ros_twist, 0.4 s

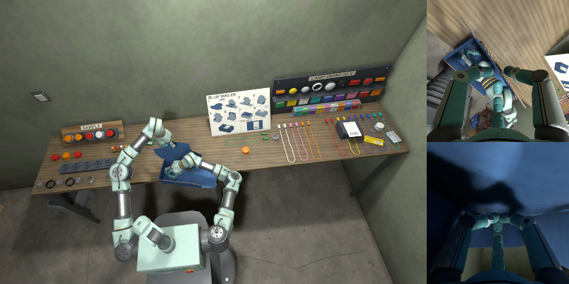R 526 83 864, 5 75 -66, -89 34 32, 0, tips 0 -5 142, 4 7 144, -10 5 146. L 598 18 1096, 17 -6 -98, 95 -25 18, 21, tips 0 21 144, 15 -9 143, -16 -9 143. Base. Camera -188 -295 2238, 55 4 -83, -9 -99 -10

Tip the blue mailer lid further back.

right_twist: {linear: {x: 0.000, y: 0.000, z: 0.000}, angular: {x: 0.00, y: 0.00, z: 0.00}}
right_gripper: {position: 0.006}
right_thumb: {thumb_x: 0.000, thumb_y: -0.003, thumb_z: 0.002}
right_index: {index_x: 0.003, index_y: 0.000, index_z: 0.002}
right_middle: {middle_x: -0.002, middle_y: 0.001, middle_z: 0.000}
left_twist: {linear: {x: 0.000, y: 0.000, z: 0.000}, angular: {x: 0.00, y: 0.00, z: 0.00}}
left_gripper: {position: 0.024}
left_thumb: {thumb_x: 0.000, thumb_y: 0.005, thumb_z: 0.007}
left_index: {index_x: 0.008, index_y: -0.003, index_z: 0.008}
left_middle: {middle_x: -0.008, middle_y: -0.005, middle_z: 0.007}
cmd_vel: {linear: {x: 0.000, y: 0.000}, angular: {z: 0.000}}
